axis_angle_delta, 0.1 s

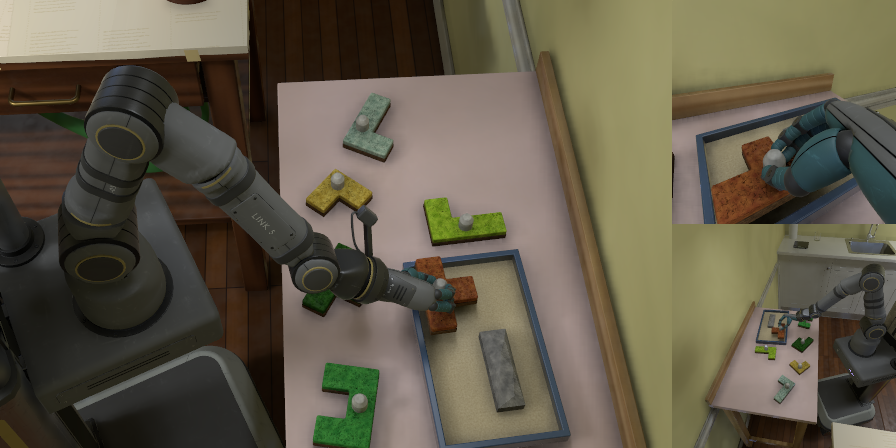R 469 -223 76, 66 23 -72, 38 -92 5, 15, tips 13 26 104, 17 53 105, 4 53 105. Base. Camera 64 -725 1215, 24 49 -84, 89 -45 -1

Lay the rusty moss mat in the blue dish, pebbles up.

position: -0.2 0.0 -0.3; rotation: -0.55 -0.19 -0.81 1.2; gripper: 0.1; thumb: 0.1 1.2 -0.4; index: 0.0 -0.9 -0.3; middle: 0.0 -0.5 -0.2
base: 0.0 0.0 0.0
